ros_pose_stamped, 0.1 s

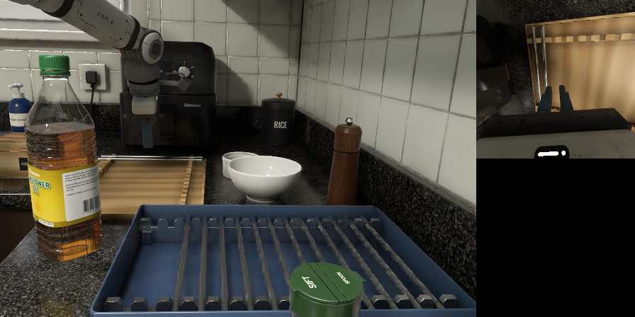R 428 696 992, 0 30 -95, 5 -95 -30, 14. Base. Camera 548 -226 1199, 10 96 -26, 100 -9 3
pose: {position: {x: 0.4284, y: 0.6961, z: 0.9917}, orientation: {x: -0.988, y: -0.024, z: -0.002, w: 0.152}}
gripper: {position: 0.0141}
base: {forward: 0.0000, left: 0.0000, turn_left: 0.000}

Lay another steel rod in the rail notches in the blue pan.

pose: {position: {x: 0.4215, y: 0.7198, z: 0.9922}, orientation: {x: -0.985, y: 0.016, z: -0.002, w: 0.173}}
